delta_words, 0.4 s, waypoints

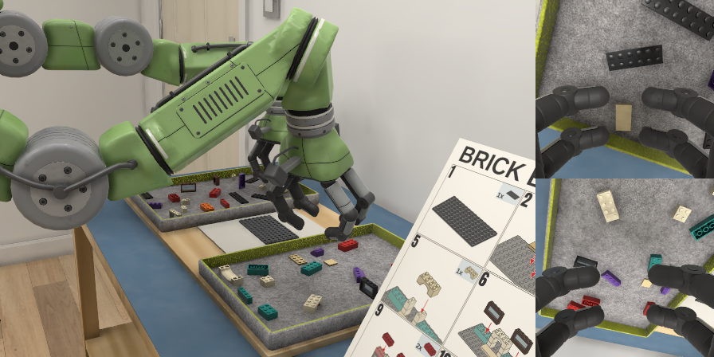R 79 311 751, 15 97 19, -78 0 62, 35, tips 18 -26 131, 18 25 130, -18 25 130, -18 -25 130. L 27 385 1166, 0 100 0, -77 0 63, 23, tips 18 20 131, 18 -19 130, -18 -20 131, -18 20 131. Base. Camera 425, 0 31 95, 100 -1 0

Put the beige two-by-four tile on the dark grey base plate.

R right 1 tipaway 0 close 1t500500501i500501500m500501500r500499500 L down 26 tipaway 0t500500500i500500500m500499500r500500500 B500500500
